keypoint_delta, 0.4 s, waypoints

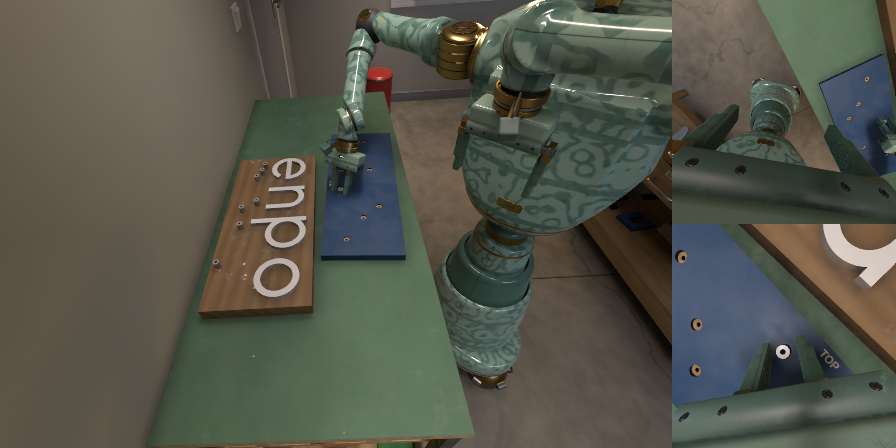R -27 660 769, -19 92 -33, -85 1 53, 32. L 243 365 444, 0 100 0, -75 0 67, 110. Base. Camera 698, -4 73 69, 100 6 0

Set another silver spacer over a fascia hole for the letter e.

R501488500499501501499501501 L500500500 B500500500
